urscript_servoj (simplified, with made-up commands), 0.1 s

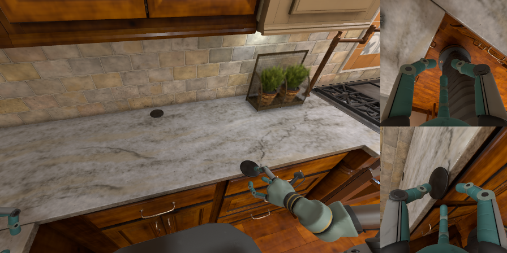R joints 21 84 -84 133 -26 -61 -50, 369 -371 8, 86 7 -50, -50 -4 -86, 56, tips 0 -36 146, 31 18 147, -31 18 147. L joints 109 84 -108 135 -123 108 -14, 306 382 138, 0 0 -100, 86 -50 0, 35, tips 0 26 147, 22 -12 147, -22 -13 147. Torso joints 459. Base. Head -14 41. Camera 105 -21 587, 73 -19 -66, -25 -97 0
right: servoj([0.3689, 1.4746, -1.4595, 2.3248, -0.4573, -1.0594, -0.8723])
right: rq_move(155)
right: set_thumb([0.000, -0.036, 0.146])
right: set_index([0.031, 0.018, 0.147])
right: set_middle([-0.031, 0.018, 0.147])
left: servoj([1.8958, 1.4710, -1.8936, 2.3580, -2.1478, 1.8800, -0.2456])
left: rq_move(192)
left: set_thumb([0.000, 0.026, 0.147])
left: set_index([0.022, -0.012, 0.147])
left: set_middle([-0.022, -0.013, 0.147])
set_torso([0.459])
set_base([0.000, 0.000, 0.0000])
set_head([-0.2495, 0.7211])

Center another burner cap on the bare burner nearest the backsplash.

right: servoj([0.3629, 1.4598, -1.4617, 2.3074, -0.4669, -1.0609, -0.8672])
right: rq_move(154)
right: set_middle([-0.031, 0.019, 0.146])
left: servoj([1.8965, 1.4733, -1.8932, 2.3605, -2.1488, 1.8811, -0.2458])
left: rq_move(191)
left: set_thumb([0.000, 0.027, 0.147])
left: set_index([0.022, -0.013, 0.147])
